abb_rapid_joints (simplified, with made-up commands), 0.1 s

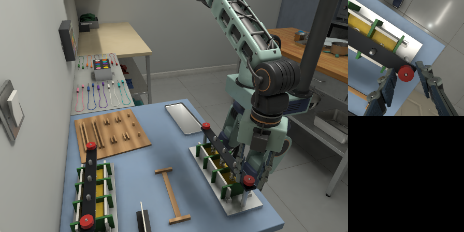R joints -12 50 64 104 -51 62 -133, 294 404 126, -1 -1 -100, -75 67 0, 40. Torso joints 440. Base. Camera 615 760 586, -25 -81 -53, -96 30 1
MoveAbsJ [-12.2,49.6,63.6,103.8,-50.7,61.9,-132.8], v10, fine, tool0;
g_MoveTo 40.5;
Set_torso [439.7];
Set_base [0.0,0.0,0.0];

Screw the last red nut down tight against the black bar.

MoveAbsJ [-12.0,49.8,64.0,103.8,-50.8,62.1,-134.8], v20, fine, tool0;
Set_base [0.0,0.1,0.0];
